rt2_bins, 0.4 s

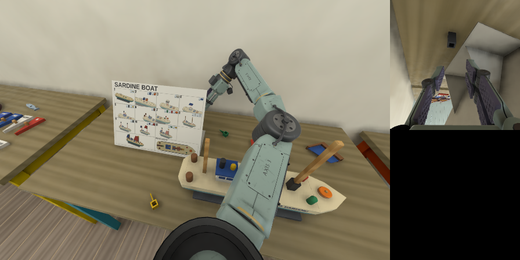R 831 105 940, -25 57 -78, -93 -38 2, 40. Base. Head 12 44. Camera 236 17 1333, 70 15 -70, 21 -98 0

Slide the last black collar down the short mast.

0 133 130 90 129 126 125 171 128 128 128 128 128
